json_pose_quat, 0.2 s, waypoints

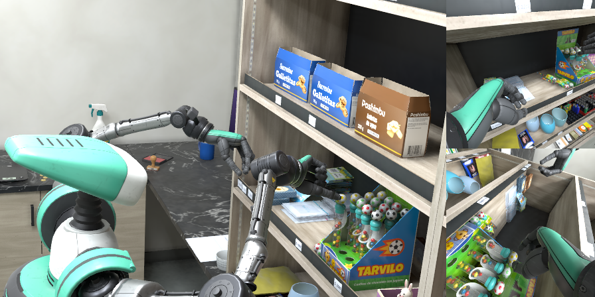R 557 -145 181, 90 -20 -39, 18 98 -8, 15, tips 15 26 124, 15 69 126, 6 43 74, -10 40 66, -22 39 60. L 472 196 124, 20 -56 -81, -95 10 -30, 5, tips 15 -37 125, 21 -57 125, 4 -57 125, -13 -57 122, -28 -60 109. Base. Camera -201 -1465 745, 33 89 -30, 94 -33 5
{"right": {"position": [0.557, -0.145, 0.181], "rotation": [0.544, 0.056, 0.833, -0.083], "gripper": 0.015, "thumb": [0.015, 0.026, 0.124], "index": [0.015, 0.069, 0.126], "middle": [0.006, 0.043, 0.074], "ring": [-0.010, 0.040, 0.066], "little": [-0.022, 0.039, 0.060]}, "left": {"position": [0.472, 0.196, 0.124], "rotation": [0.106, 0.604, -0.734, 0.293], "gripper": 0.005, "thumb": [0.015, -0.037, 0.125], "index": [0.021, -0.057, 0.125], "middle": [0.004, -0.057, 0.125], "ring": [-0.013, -0.057, 0.122], "little": [-0.028, -0.060, 0.109]}, "base": [0.000, 0.000, 0.000]}

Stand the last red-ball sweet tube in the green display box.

{"right": {"position": [0.535, -0.133, 0.193], "rotation": [0.542, 0.060, 0.833, -0.087], "gripper": 0.017, "little": [-0.021, 0.039, 0.060]}, "left": {"position": [0.472, 0.197, 0.124], "thumb": [0.015, -0.037, 0.124], "little": [-0.028, -0.059, 0.109]}}
